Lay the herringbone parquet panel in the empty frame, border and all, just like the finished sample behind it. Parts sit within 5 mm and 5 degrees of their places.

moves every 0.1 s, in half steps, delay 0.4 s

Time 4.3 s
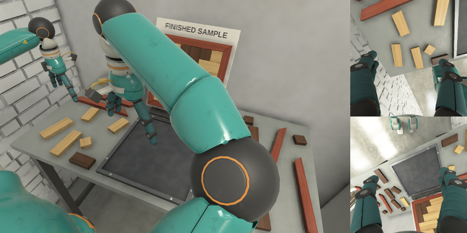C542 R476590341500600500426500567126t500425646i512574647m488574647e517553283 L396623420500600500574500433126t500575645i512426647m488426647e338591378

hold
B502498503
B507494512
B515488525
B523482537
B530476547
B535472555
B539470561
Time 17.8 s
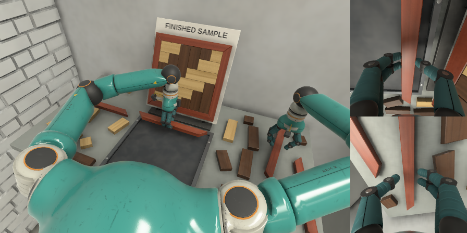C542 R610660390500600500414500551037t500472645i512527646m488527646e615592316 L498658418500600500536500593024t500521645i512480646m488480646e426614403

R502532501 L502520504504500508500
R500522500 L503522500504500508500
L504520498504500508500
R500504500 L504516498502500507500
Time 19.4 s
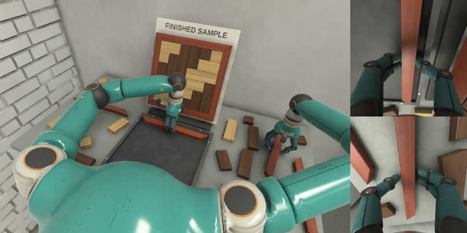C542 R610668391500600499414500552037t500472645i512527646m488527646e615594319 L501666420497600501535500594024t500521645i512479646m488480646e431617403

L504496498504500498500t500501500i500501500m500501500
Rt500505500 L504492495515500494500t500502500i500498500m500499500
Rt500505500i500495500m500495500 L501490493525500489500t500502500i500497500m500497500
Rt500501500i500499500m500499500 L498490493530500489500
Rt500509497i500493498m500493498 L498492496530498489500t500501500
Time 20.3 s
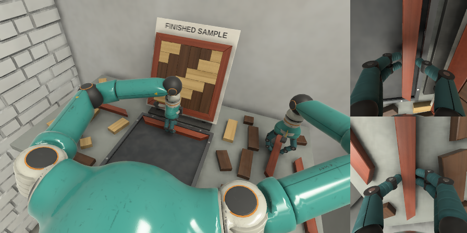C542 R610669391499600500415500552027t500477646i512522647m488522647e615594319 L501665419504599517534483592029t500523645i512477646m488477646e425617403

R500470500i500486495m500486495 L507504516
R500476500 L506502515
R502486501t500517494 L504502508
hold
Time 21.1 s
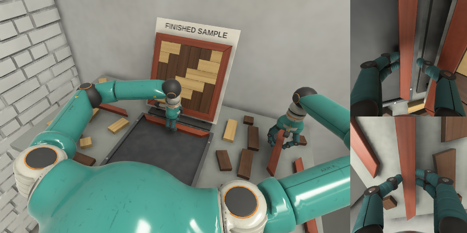C542 R610661391500600500414500552024t500479645i512521646m488521646e615592317 L503665424508596526533473590035t500526645i512474646m488474646e425617403

R484484497 L495486493i500489500m500489500
R457476493500498500500 L485470490497502500500i500493500m500493500
R428474487500496500500 L469460490496506502500i500498500m500498500
R400480480500494500500t500515494 L439468486492514504500
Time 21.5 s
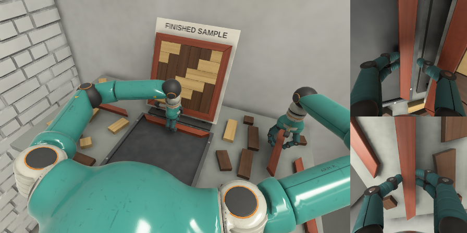C542 R610661391500600499414500552024t500479645i512521646m488521646e615592318 L503665424508596526533473590038t500528645i512472646m488472646e425617403

R383494476500492500500 L411482479486522504500
R373498475502492501500e492486516 L388492472482528506500
R371498477502492501500e487486531 L375498469481530510500
R370498475499492502500e484488544 L371500468480532512500
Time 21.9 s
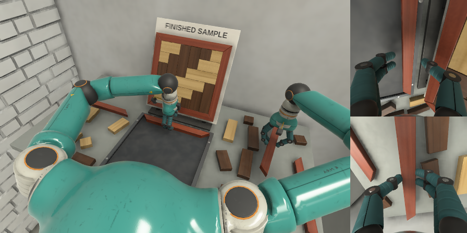C542 R599656389500600500413500550024t500479645i512521646m488521646e615591316 L498658422508597524536475590054t500535645i512464646m488464646e422614403

R373500475499492502500e478486555 L373500468483532512500
R373500475500492503500e469480563 L372500467485532511500
R371500474499492502500 L369500467488532508500
R373498475499492502500 L371500468493532505500
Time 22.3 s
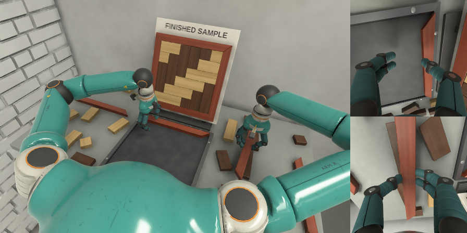C542 R572656383501600501411500545024t500479645i512521646m488521646e613589320 L474657415506599511555488583054t500536645i512465646m488465646e401613400

R375500475499492502500 L370502465497532503500e393462406
R393502476502492501500 L373500465499532502500
R414504481502494501500 L376500465497530500500
R445508488 L391504469497526500500
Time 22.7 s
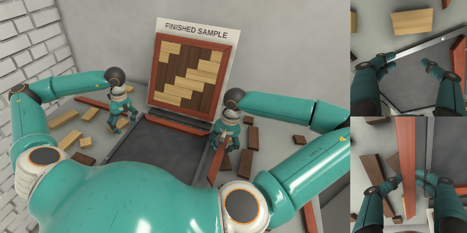C542 R545656378500600500408500539024t500479645i512520646m488521646e607585333 L447657408501600501574499568054t500536645i512465646m488465646e378611389

R473512495499498502500 L415506477500522500500
R490510500 L446512487500514500500
L472514493
R502500501 L488510498500502500500
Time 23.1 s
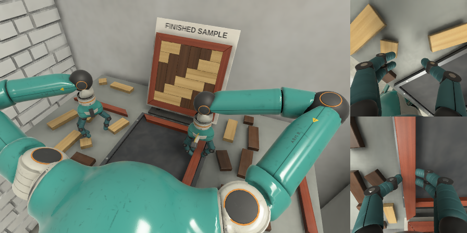C542 R524657373501600501406500535024t500479645i512521646m488521646e594583350 L419657400500600500587500549054t500536645i512465646m488465646e357601367

hold
hold
hold
hold
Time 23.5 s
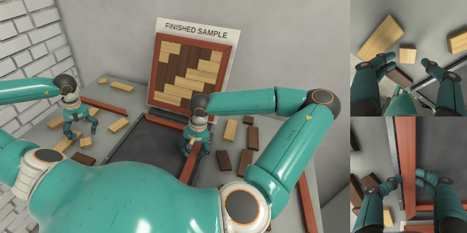C542 R522658373500600500406500534024t500479645i512520646m488521646e592583353 L409659397500600500591500542054t500536645i512465646m488465646e351594352

R492500494500502500500e493490502 L501508498500502500500
R485500490500504500500 L503518497
R486504491497504500500 L501530498
R491512498496502502500 L501538498
R496520502492502504500 L501534498
R499524502491502505500 L500524497
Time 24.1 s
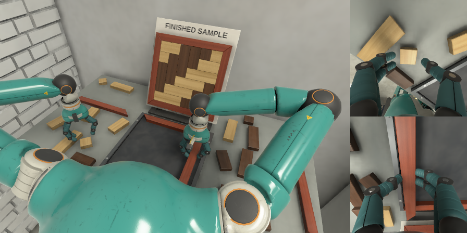C542 R521658372500600500406500535024t500479645i512520646m488521646e591582354 L409661397500600500591500541054t500536645i512465646m488465646e351594352

R500522503492502504500 L500512500
R502516504495502503500
R505510509
R510506516
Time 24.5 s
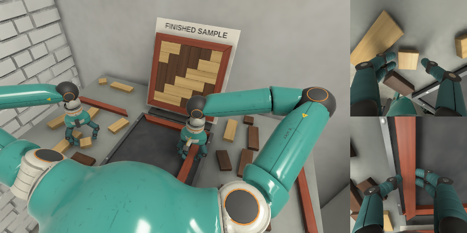C542 R519662372498600496407500537024t500479645i512521646m488520646e590585355 L409668397500600500591500541054t500536645i512465646m488465646e351596353

R512508517 L500500500
R510510519501500498500
R507512514504500498500
R502512504505498497500t500517494i500486495
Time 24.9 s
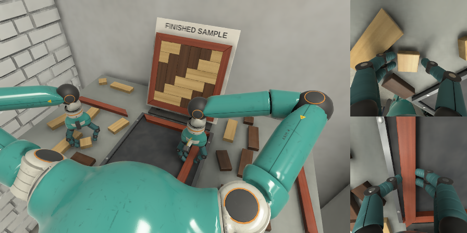C542 R519664372496600493408499538024t500479645i512521646m488520646e591587356 L409668397500600500591500541054t500536645i512465646m488465646e351596354

R503514500505498497500
R504514498504498498500
R504516498
R505516497501498498500t500518494i500485495m500487496
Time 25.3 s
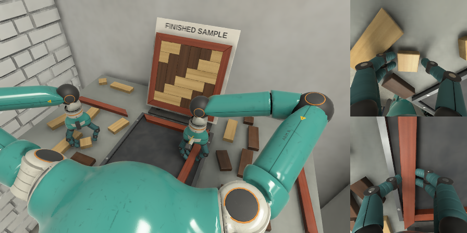C542 R521665375497600495408499538024t500479645i512520646m488520646e591587356 L409668397500600500591500541054t500536645i512465646m488465646e351596354

hold
hold
Rt500513496i500488497m500490497 L502500501t500496500i500504500m500504500
R504512498t500504499i500496499m500496499 L502502501i500505500m500505500
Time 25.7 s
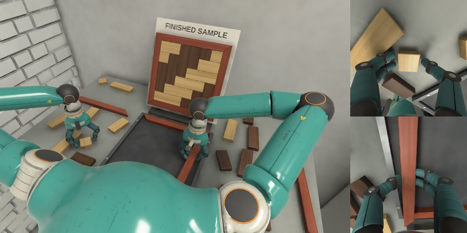C542 R521665375498600498407499538024t500479645i512521646m488520646e591587355 L409669397500600500591500541054t500536645i512465646m488465646e351596354

Rt500499500i500501500m500501500 Lt500495500i500505500
R504510498t500498500i500502500m500502500 Lt500496500i500505500m500505500
R503504497t500497500i500503500m500503500 Lt500496500i500505500m500505500
R500496497t500497500 L500498500t500496500i500505500m500505500
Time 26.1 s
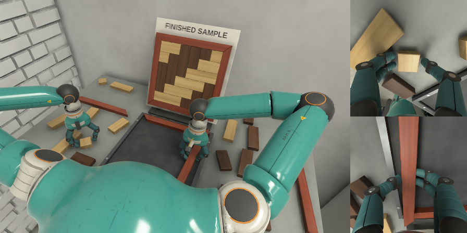C542 R521666375498600498407499537024t500479645i512521646m488520646e591587355 L409669397500600500591500541051t500534645i512466647m488466646e351596354

R500488500i500502500m500502500 L500494500t500491498i500506499m500506499
R500480500t500498500m500502500 L500486500t500482495i500512497m500512497
R500480500t500498500 L499476502t500478492i500516495m500516495
R500484500t500498500i500501500m500502500 L499470502t500481494i500514496m500514496
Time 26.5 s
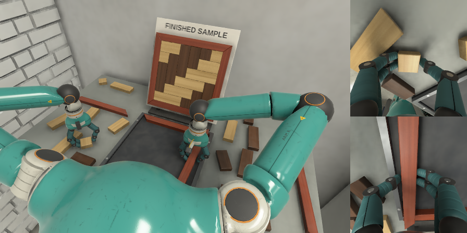C542 R522667375499600498407500537030t500477645i512524646m488523646e591588356 L409669397500600500591500541042t500530645i512471647m488471647e351596354

R500490500 L500472500i500515496m500515496
R500496500 L500478500499502502500t500483495i500514496m500514496
L500488500t500484496m500513497
Lt500485496i500513497
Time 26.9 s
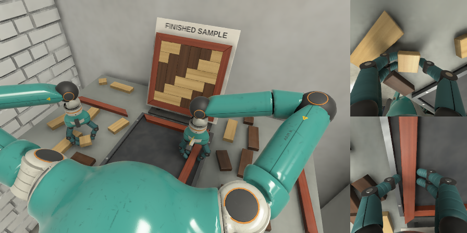C542 R522663375499600498407500537034t500474645i512525646m488525646e592586355 L409665397500600500591500541039t500528645i512472647m488472646e351595353

hold
Li500512497m500512497
R500500500501500498500t500499500i500501500m500501500 Lt500485496
R499502502508504496500 Li500511497m500511497
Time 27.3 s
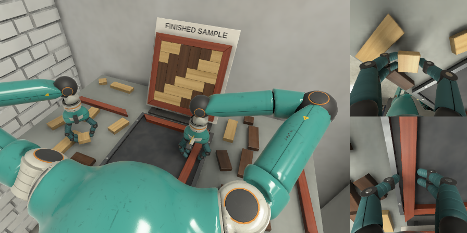C542 R522662375499600498407500537036t500473645i512526646m488526646e592586354 L409661397500600499592501540039t500528645i512472646m488472646e351594353

R497506500515508494500e489488504 Lt500486496
R498508499511508496500
R500508500
R500506500501500498500
R500504500
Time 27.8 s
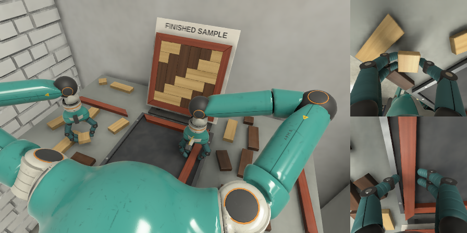C542 R522662375501600502408500539037t500472645i512527646m488527646e591585355 L409661397500600499592501540039t500529645i512472646m488472646e351594353

hold
hold
Rt500503500i500496500m500497500
R500502500t500504500m500496500
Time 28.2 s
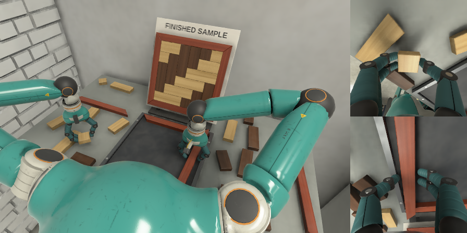C542 R522664375503600506409500541038t500472645i512527646m488527646e590584355 L409661397500600499592501540039t500529645i512472646m488472646e351594353

Ri500496500
Rt500504500i500496500m500496500
Rt500504500i500496500m500496500
R500498500t500504500i500496500m500496500
R500492500t500499500i500501500m500496500
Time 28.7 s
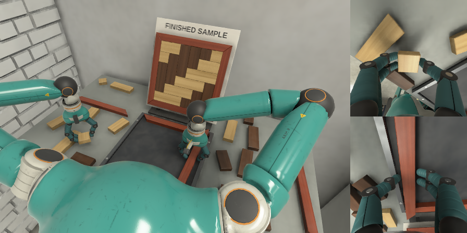C542 R522664375503600506409500541032t500475645i512524646m488524646e590584355 L409661397500600499592501540039t500529645i512472646m488472646e351594353

R500484500t500509497i500494498m500494498
R500474500t500518493i500487495m500488496
R501470498t500523490i500482494m500484494
R500478490496498502500t500516494m500488496
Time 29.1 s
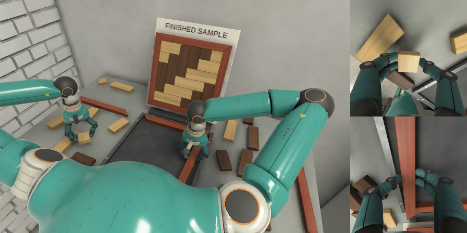C542 R522664375503600505409500541027t500477646i512521647m488522646e590584355 L409661397500600499592501540039t500529645i512472646m488472646e351594353

R502490481493494502500t500489506i500507504m500506504
R503498484t500484508m500511505
hold
hold
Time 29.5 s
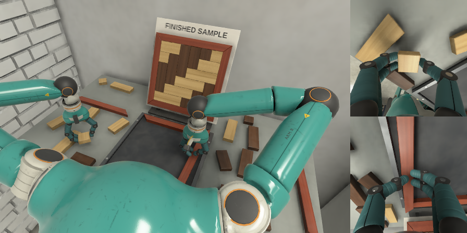C542 R522659375502600505409500541000t500495638i512509642m488509642e591582354 L409661397500600499592501540039t500529645i512472646m488472646e351594353

Rt500497500
R502500501502502501500t500490500i500510500m500510500
R505500504503502505500i500509500
R503500505503504505500m500508500
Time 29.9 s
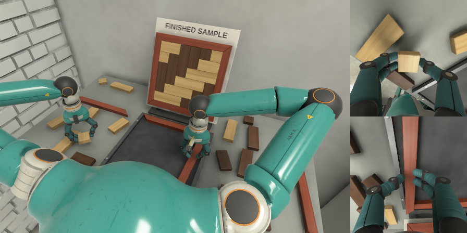C542 R522658372501600503408500538018t500482645i512517647m488517646e592582352 L409661397500600499592501540039t500529645i512472646m488472646e351594353

R503502505503504505500
R502502504
R503504503502502504500
R502506501
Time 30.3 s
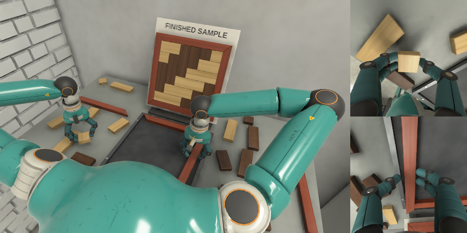C542 R523658373499600504408498539034t500474645i512525647m488525647e593582351 L409661397500600499592501540039t500529645i512472646m488472646e351594353

R502510501
R499514502
R499518502
R499520502
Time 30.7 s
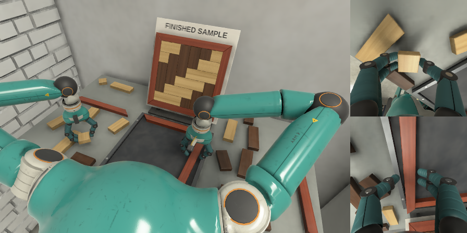C542 R523659374496600506409494541038t500472645i512527647m488527647e595583350 L409661397500600499592501540039t500529645i512472646m488472646e351594353

R500518500
R500512500
hold
hold
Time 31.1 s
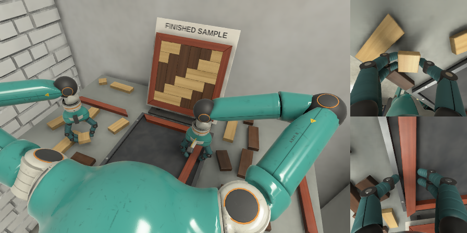C542 R523662374496600506409494541038t500472645i512527647m488527647e595585351 L409661397500600499592501540039t500529645i512472646m488472646e351594353

hold
R499502504500502500500t500505500i500495500m500495500
R498502509
Ri500494500m500495500
R500500503t500504500i500494500m500495500
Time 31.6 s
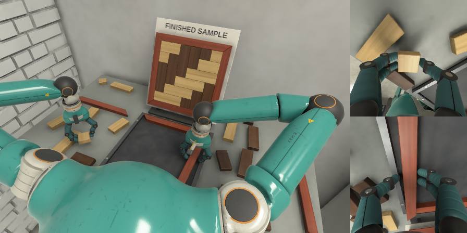C542 R523664374496600506409494541038t500472645i512527647m488527647e595586352 L409661397500600499592501540039t500529645i512472646m488472646e351594353

Rt500504500m500495500
Rt500509498i500493498m500493498
R500494500t500517493i500487495m500487495
R500484500t500520491i500484493m500485494
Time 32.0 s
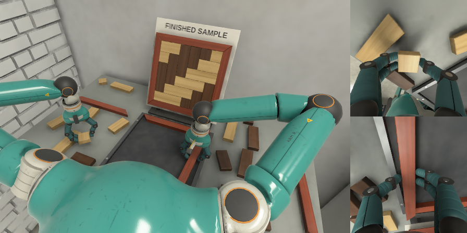C542 R523664375496600506409494542028t500477645i512522647m488522647e594586352 L409661397500600499592501540039t500529645i512472646m488472646e351594353

R499472502t500517493i500487495m500488496
R498468499t500517494i500486495m500487496
R499476489497498497500t500516494
R499488479491494495500
R501496477489492494500i500487496
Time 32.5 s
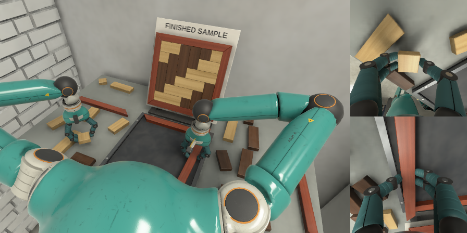C542 R523662375496600506410494542024t500479645i512520646m488520646e594586352 L409661397500600499592501540039t500529645i512472646m488472646e351594353

R498500480491492495500
R497500487494494498500e492492504
hold
hold
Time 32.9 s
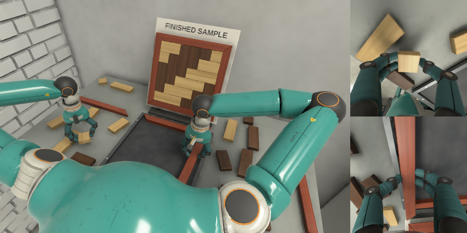C542 R523658372499600501408499539024t500479645i512520646m488520646e593583351 L409661397500600499592501540039t500529645i512472646m488472646e351594353

hold
hold
R501506498497498500500
R501512498494498501500
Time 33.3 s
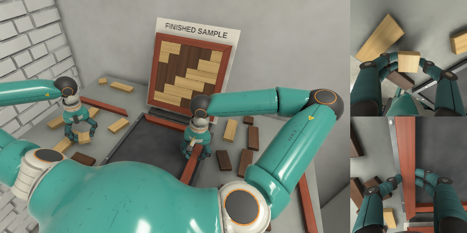C542 R522658370500600499407501537024t500479645i512520647m488520646e592582352 L409661397500600499592501540039t500529645i512472646m488472646e351594353

R500520500492500501500
R499524504490502502500
R499522504492502504500t500515495m500488496
R502518504495500503500
R506510508
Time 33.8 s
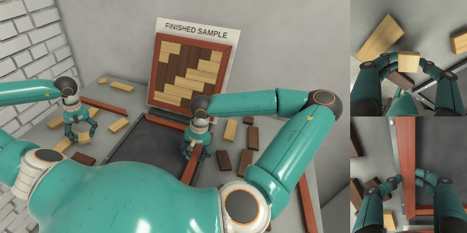C542 R522660370500600496407501536024t500479645i512520647m488520646e592583352 L409661397500600499592501540039t500529645i512472646m488472646e351594353

R510506513
R510502516i500488496
R509504515501500498500
R505506509504500498500
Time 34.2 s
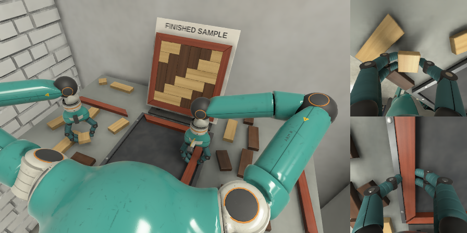C542 R523664371498600490407501537024t500479645i512520647m488520646e593587354 L409661397500600499592501540039t500529645i512472646m488472646e351594353

R502508501507500498500
R501506498507500498500
R501506498504500498500
R501504498
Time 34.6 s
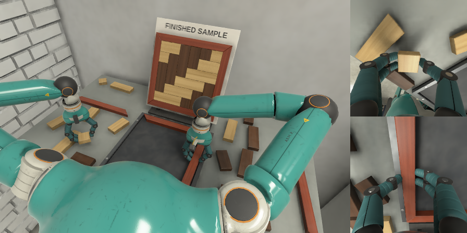C542 R525665374498600491407502537024t500479645i512520647m488520646e593588354 L409661397500600499592501540039t500529645i512472646m488472646e351594353

R503502497501498498500
hold
hold
R501500498500500500500t500511496i500491497m500491497
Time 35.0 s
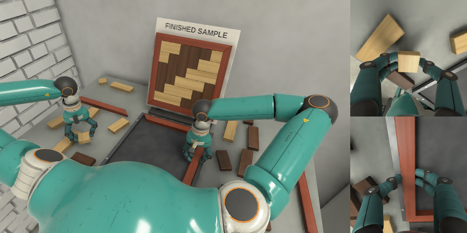C542 R525667374500600495407501537024t500479645i512520647m488520646e593588354 L409661397500600499592501540039t500529645i512472646m488472646e351594353

Rt500504499i500497499m500497499
Rt500499500i500501500m500501500
R501498498t500498500i500502500m500502500
Rt500496500i500503500m500503500
R502496501t500496500i500504500m500504500
R500488500
